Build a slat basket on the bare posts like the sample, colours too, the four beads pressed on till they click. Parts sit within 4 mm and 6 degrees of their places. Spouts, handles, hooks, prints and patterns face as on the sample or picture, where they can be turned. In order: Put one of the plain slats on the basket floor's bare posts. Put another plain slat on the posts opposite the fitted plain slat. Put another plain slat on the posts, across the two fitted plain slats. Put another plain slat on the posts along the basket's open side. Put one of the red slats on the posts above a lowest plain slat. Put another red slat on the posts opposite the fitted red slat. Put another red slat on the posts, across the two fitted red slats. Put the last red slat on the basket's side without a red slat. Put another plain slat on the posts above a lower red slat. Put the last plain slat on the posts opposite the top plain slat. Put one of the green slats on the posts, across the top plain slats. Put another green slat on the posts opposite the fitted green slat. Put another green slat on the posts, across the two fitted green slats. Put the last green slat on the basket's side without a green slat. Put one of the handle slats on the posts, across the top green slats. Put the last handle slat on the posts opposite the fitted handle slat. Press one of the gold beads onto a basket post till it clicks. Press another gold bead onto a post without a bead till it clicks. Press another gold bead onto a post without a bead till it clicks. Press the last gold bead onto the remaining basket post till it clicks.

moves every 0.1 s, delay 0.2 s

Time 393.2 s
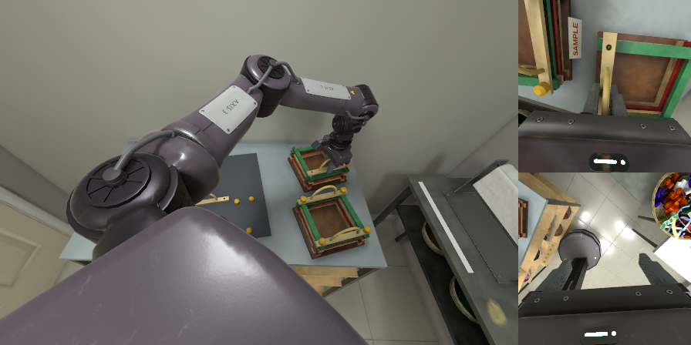C552 R617572218500600500564500423110e574494155 L563651371500600500472500596015e500553344 E550552

hold
hold
hold
L498500499500500500517
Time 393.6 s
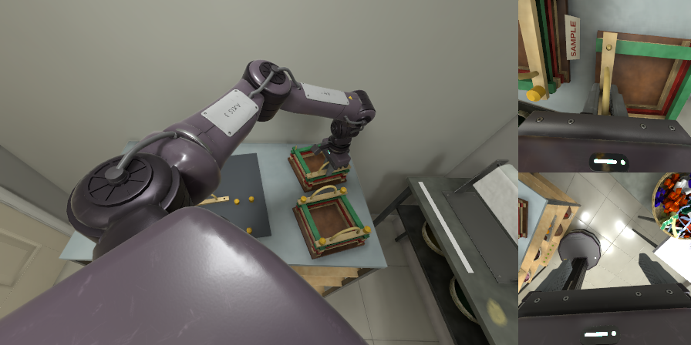C552 R617572218500600500564500423110e574493155 L564653371500600500472500596015e500554344 E550552

hold
hold
hold
hold
hold
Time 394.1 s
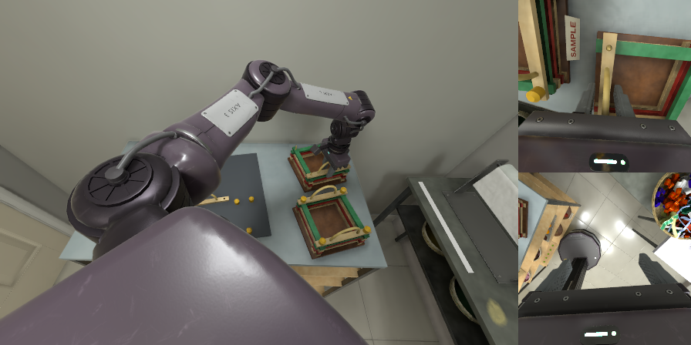C552 R617572218500600500564500423110e574493155 L563654371500600500472500596032e500554344 E550552

L499497500
L499489500
L498478499
L497463499
L494452499
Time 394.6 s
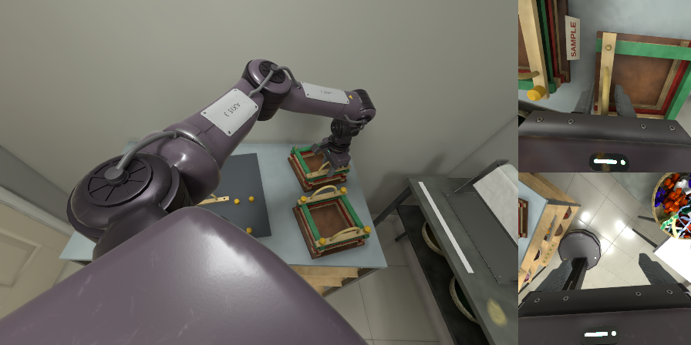C552 R617572218500600500564500423110e574493155 L563650371500600500472500596032e499552345 E550552

L481455496500501500500e479471507
L465467492e467470509
L452486490499501501500
L446501489499501500493
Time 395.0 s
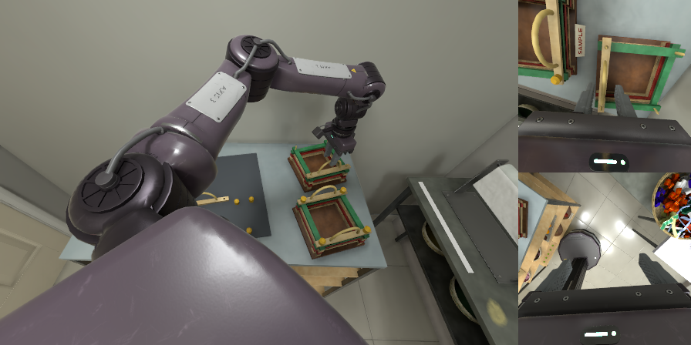C552 R617572218500600500564500423110e574494155 L558632370500600501473499596032e487539349 E550552

L445508490500501500500
L446509490500502500500
L447509489
L446509488499501501500e453506495
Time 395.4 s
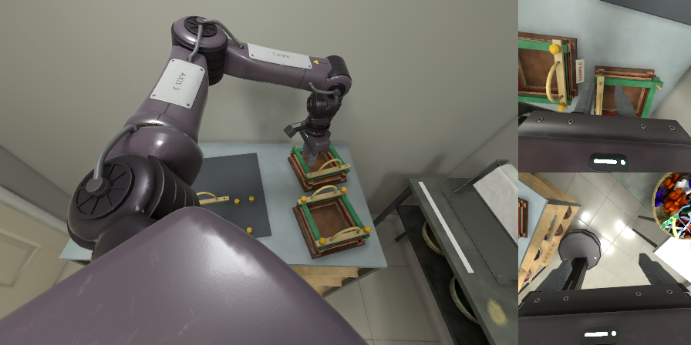C552 R618572218500600500564500423110e574493155 L535632366500600501474500597025e463540351 E550552

L446509488500502501500
L446509488500502500500
L445510488
L446509489500501500500
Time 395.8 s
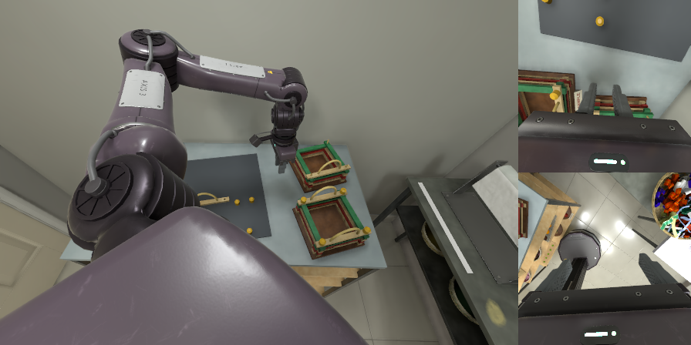C552 R618573218500600500564500423110e575494155 L511637361500600500477500597025e440546347 E550552

L447509489
L447509488500502501500e456518467
L447509488e459515464
L447509488500501500500e463504461
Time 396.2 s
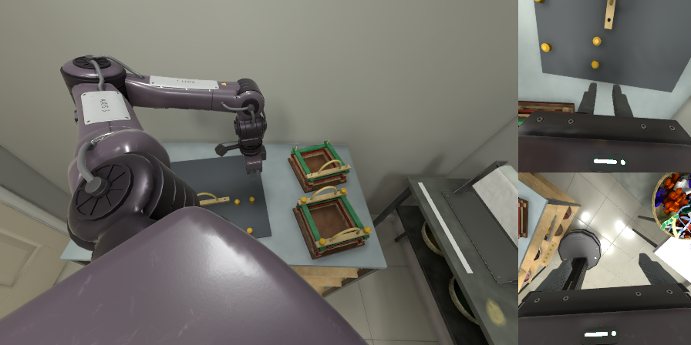C552 R618573218500600500564500423110e575494155 L488642356500600500479500598025e418553333 E550552

L446509489500501500500e467492460
L447510490500501500500e473489461
L451510490500501500500e479492462
L457510491e483494467
